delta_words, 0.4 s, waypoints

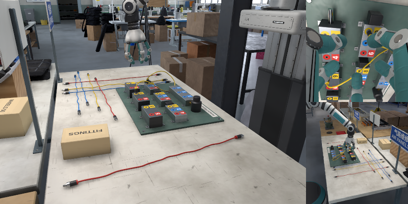R -73 272 1193, 12 99 -6, 88 -14 -46, 56, tips 0 -36 146, 34 -11 146, 21 29 146, -21 29 147, -34 -11 146. Base. Camera 437, 0 39 92, 100 0 0

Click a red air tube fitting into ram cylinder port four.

R left 1 down 1 tipaway 0 open 1t500500500i500500500m500501500r500500500l500500500 B576482500
